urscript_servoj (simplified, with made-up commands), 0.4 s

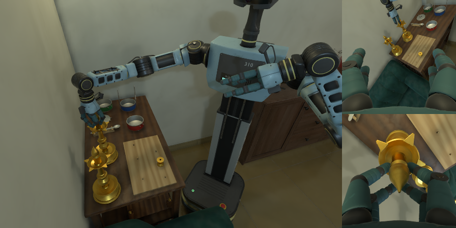R joints 65 51 -44 47 61 -97 -109, 545 -523 258, 0 1 -100, -12 99 1, 23, tips 19 -19 131, 19 20 131, -19 6 126, -19 -6 126. L joints 66 40 -26 117 -79 82 -125, 426 48 571, 19 -83 -53, -91 6 -42, 112, tips 19 66 131, 19 -66 131, -19 -66 131, -19 66 131. Torso joints 812. Base. Camera 980 155 867, -69 -40 -60, -52 86 2
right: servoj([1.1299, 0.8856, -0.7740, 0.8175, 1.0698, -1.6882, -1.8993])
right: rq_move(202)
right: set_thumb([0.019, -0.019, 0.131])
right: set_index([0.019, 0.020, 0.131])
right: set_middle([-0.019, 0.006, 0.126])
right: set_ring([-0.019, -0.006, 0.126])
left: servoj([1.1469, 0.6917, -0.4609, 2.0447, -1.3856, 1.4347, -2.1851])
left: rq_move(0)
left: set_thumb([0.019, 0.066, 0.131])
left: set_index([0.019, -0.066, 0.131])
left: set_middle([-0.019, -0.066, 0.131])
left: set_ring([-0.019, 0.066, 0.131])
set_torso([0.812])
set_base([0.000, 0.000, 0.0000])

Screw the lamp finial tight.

right: servoj([1.0950, 0.8815, -0.6686, 0.7954, 0.9878, -1.7073, -0.8911])
right: rq_move(235)
right: set_thumb([0.019, -0.005, 0.126])
right: set_index([0.019, -0.003, 0.122])
right: set_middle([-0.019, -0.001, 0.123])
right: set_ring([-0.019, 0.001, 0.123])
left: servoj([1.1469, 0.6921, -0.4602, 2.0457, -1.3848, 1.4348, -2.1846])
